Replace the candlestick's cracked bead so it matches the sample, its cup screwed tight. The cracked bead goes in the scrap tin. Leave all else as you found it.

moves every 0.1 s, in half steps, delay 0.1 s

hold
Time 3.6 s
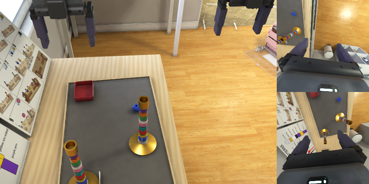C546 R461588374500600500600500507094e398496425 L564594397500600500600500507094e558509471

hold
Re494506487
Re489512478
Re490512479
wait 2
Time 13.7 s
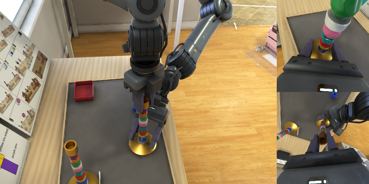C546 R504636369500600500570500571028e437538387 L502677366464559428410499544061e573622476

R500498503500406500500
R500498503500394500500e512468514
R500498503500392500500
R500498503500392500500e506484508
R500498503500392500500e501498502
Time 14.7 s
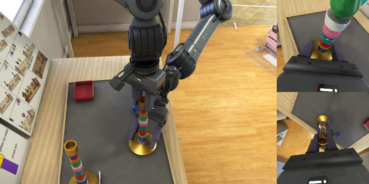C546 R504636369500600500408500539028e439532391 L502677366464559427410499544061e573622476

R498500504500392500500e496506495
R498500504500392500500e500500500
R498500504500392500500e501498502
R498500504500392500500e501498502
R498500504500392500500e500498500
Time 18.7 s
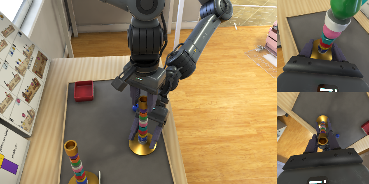C546 R503635369500600500426500567038e435542386 L502677366464559428410499544061e573621476

R500502503502608499500e501496502
R500502503500608500500e500500500
R498502504500610500500e499504498
R501502504500610500500e500502500
R501502504502606499500e500500500
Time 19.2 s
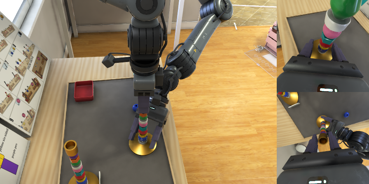C546 R503635369500600499521501598038e435542386 L502677366464559428410499544061e573622476

R500502503502592499500e500498500
R498502504500574500500
R500500503500542500500
R500502503
hold
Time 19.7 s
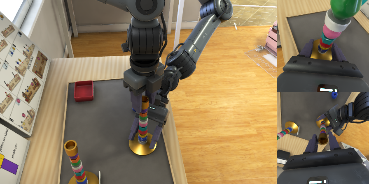C546 R503635369500600500577500564038e435543386 L502677366464559428410499544061e573621476

R499502506501500502462
hold
hold
hold
R500502503
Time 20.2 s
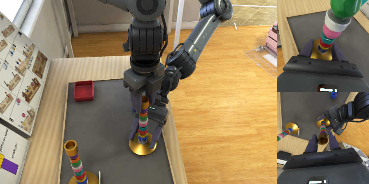C546 R503635369500600500577500564035e436543386 L502677366464559428410499544061e573621476

hold
hold
hold
R500502503500484500500
R500502503500464500500
R500502503500434500500e502480506
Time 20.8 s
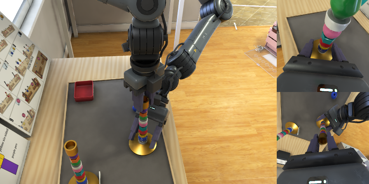C546 R504635369500600500571500571029e436543386 L502677366464559428410499544061e573621476

R500502503500406500500
R500502503500394500500
R500502503500392500500e506472510
R500502503500392500500
R500502503500392500500
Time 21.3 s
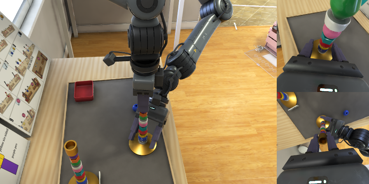C546 R504635369500600500487500599029e438536389 L502677366464559427410500544061e573621476

R500502503500392500500
R500502503500390500500
R498502504500390500500e503494503
R498502504500392500500
R500502503500392500500e500500500
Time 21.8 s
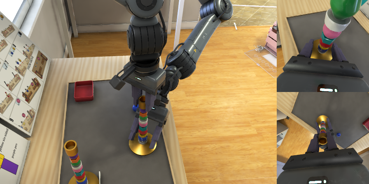C546 R504635369500600500408500539029e439531390 L502677366464559428410499544061e573621476

R500502503500392500500e497506497
R498502504500392500500e500500500
R498502504500392500500e500500500
R498502504500392500500e501498502
R498502504500390500500e501498502
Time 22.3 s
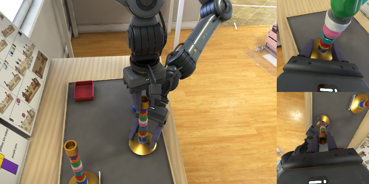C546 R504635369500600500420500440029e439532390 L502677366464559428410499544061e573622476

R498502504500390500500e499502498
R497502503500392500500e502502499
R498502501500392500500e500500500
R498502501500392500500e500500500
R497502503500392500500e500500500
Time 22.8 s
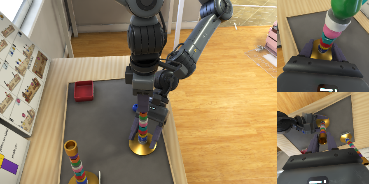C546 R504635369500600500511500401029e439532390 L502677366464559428410499544061e573621476

R497502503500392500500e499502498
R498502501500390500500e500500500
R498502501500396500500e501498502
R498502501500422500500
R498502501500452500510
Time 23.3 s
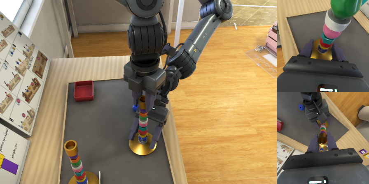C546 R504635369500600500589500455029e440531391 L502677366464559428410499544061e573622476

R498502501500478500509
R498502501500494500500
hold
R499502506500508500500
R499502506500546500500
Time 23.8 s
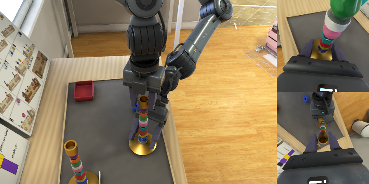C546 R503635369500600500595500469038e440530391 L502677366464559428410500544061e573622476

R501502504500586500500
R500502503500604500500
R500502503500608500500
R500502503500610500500
R500502503500608500500
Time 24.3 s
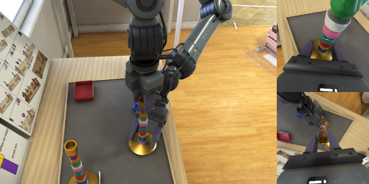C546 R503635369500600500539500408038e437538388 L502677366464559428410499544061e573622476

R501502504500608500500
R501502504500610500500
R498502504500608500500e497510497
R498502504500608500500e500498500
R501500504500608500500e501494502
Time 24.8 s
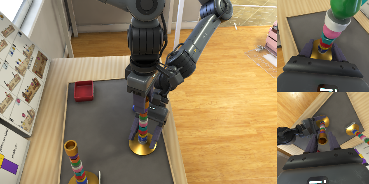C546 R503635369500600500440500420038e435542386 L502677366464559428410499544061e573621476

R501502504500610500500e500502500
R500502503500610500500e500500500
R500502503500608500500e500498500
R500500503500608500500e501496502
R498502504500610500500e500502500
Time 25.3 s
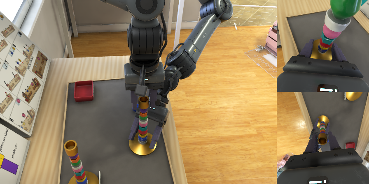C546 R504635369500600500401500512038e436542386 L502677366464559428410499544061e573621476

R499502506500608500500e500500500
R501502504502608499500e499504498
R500502503500608500500e500500500
R500502503500610500500e501496502
R501502504500610500500e500500500
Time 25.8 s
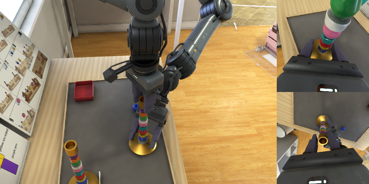C546 R503635369500600499460500592038e436542386 L502677366464559428410499544061e573621476

R498502504500608500500e500500500
R500502503502608499500e500500500
R500500503502606499500e501496502
R498502504500594500500
R499502506500574500500e500510497
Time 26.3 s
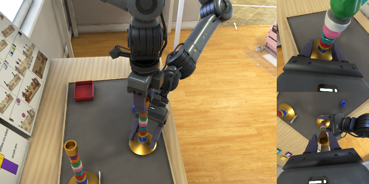C546 R503635369500600500557500582038e435542386 L502677366464559428410500544061e573622476

R500502503500542500500
hold
hold
R499502506503500500462
hold
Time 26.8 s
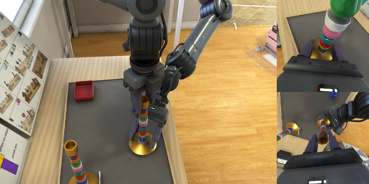C546 R503635369500600499577500564038e435543386 L502677366464559428410499544061e573621476

hold
hold
hold
hold
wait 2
R498502501500484500500
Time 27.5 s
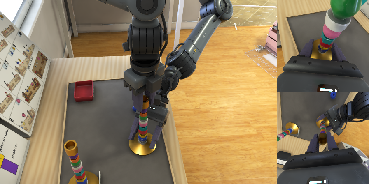C546 R504635369500600500577500564029e435543386 L502677366464559428410499544061e573621476

R498502501500464500500
R498502501500432500500
R500502503500404500500e505472509
R500502503500394500500
R500502503500392500500
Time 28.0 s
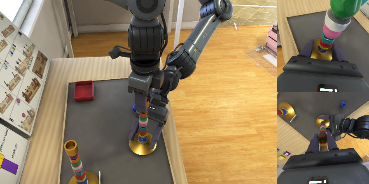C546 R504635369500600500518500598029e437538387 L502677366464559428410499544061e573621476

R498502501500392500500e507472512
R500502503500390500500
R498502504500392500500
R500502503500392500500
R500502503500392500500e501496502
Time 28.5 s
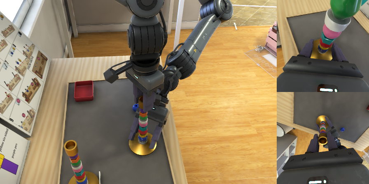C546 R504635369500600500424500565029e439532391 L502677366464559428410499544061e573622476

R497502503500392500500
R498502501500390500500e499502498
R500502503500390500500
R498502504500392500500e500500500
R498502504500392500500e497506497
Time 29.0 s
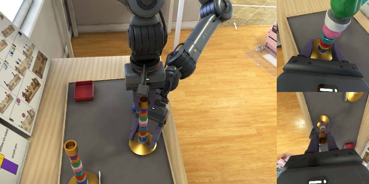C546 R504635369500600500405500467029e439531391 L502677366464559428410499544061e573621476

R497502503500392500500e499502498
R497502503500392500500e500500500
R498502501500392500500e499504498
R498502501500390500500e500500500
R498502504500390500500e501496502
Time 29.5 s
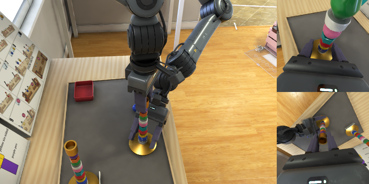C546 R504635369500600500480500402029e439532390 L502677366464559428410499544061e573622476

R497504503500392500500e500500500
R497504503500392500500e500500500
R497504503500392500500e502502499
R498504501500392500500e502504499
R498504501500396500500e503500500
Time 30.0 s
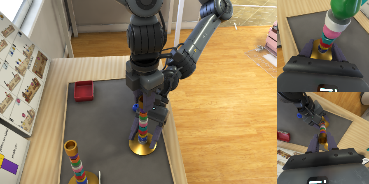C546 R504635369500600500574500433029e439531390 L502677366464559428410499544061e573621476

R497502503500422500500
R497502503500452500510
R498502501500478500509
hold
R500502503500500500500
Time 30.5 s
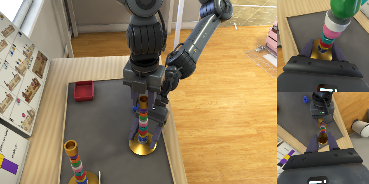C546 R503635369500600500595500469039e440530391 L502677366464559428410499544061e573621476

R501502504500508500500
R499502506500546500500
R498502504500586500500
R500502503500604500500
R501502504501608502500
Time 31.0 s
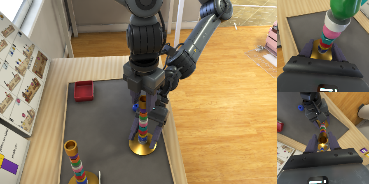C546 R503635369500600500565500424038e438534389 L502677366464559428410500544061e573621476

R501502504500608500500
R500502503500608500500
R498502504500610500500
R500502503500610500500
R500502503500608500500e499508498
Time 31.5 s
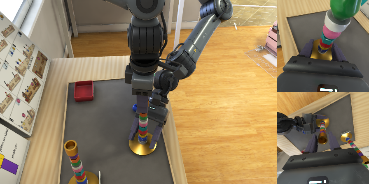C546 R503635369500600500467500406038e435542386 L502677366464559428410499544061e573621476

R501502504500608500500
R501500504500608500500e500500500
R498502504500608500500e500498500
R500502503500608500500e501494502
R500504503500610500500e501496502
